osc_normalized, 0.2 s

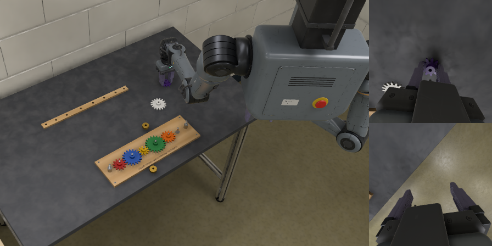R 242 -38 939, 0 0 -100, 0 -100 0, 94. L 538 335 859, 0 0 -100, 43 -90 0, 34. Base. Camera -977 538 2342, 64 -14 -76, -8 -99 11

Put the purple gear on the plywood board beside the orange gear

[0.000, 0.000, 0.000, 0.000, 0.000, 0.000, -1.00, 0.000, -0.001, -0.002, 0.000, 0.000, 0.000, 0.99, 0.000, 0.000, 0.000]
